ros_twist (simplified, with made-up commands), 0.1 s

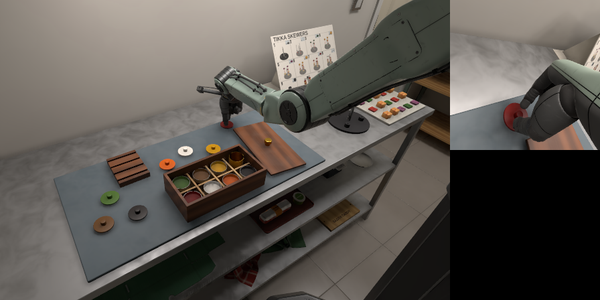R 565 -479 44, 0 0 -100, 9 -100 0, 8, tips 20 36 148, 21 75 150, 8 52 90, -13 48 80. Base. Camera 255 468 704, 24 -73 -64, -93 -35 5

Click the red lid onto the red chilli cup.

twist: {linear: {x: 0.000, y: 0.001, z: -0.018}, angular: {x: 0.00, y: 0.00, z: 0.00}}
gripper: {position: 0.008}
thumb: {thumb_x: 0.000, thumb_y: 0.000, thumb_z: 0.000}
index: {index_x: 0.000, index_y: 0.000, index_z: 0.000}
middle: {middle_x: 0.000, middle_y: 0.000, middle_z: 0.000}
ring: {ring_x: 0.000, ring_y: 0.000, ring_z: 0.000}
cmd_vel: {linear: {x: 0.000, y: 0.000}, angular: {z: 0.00}}
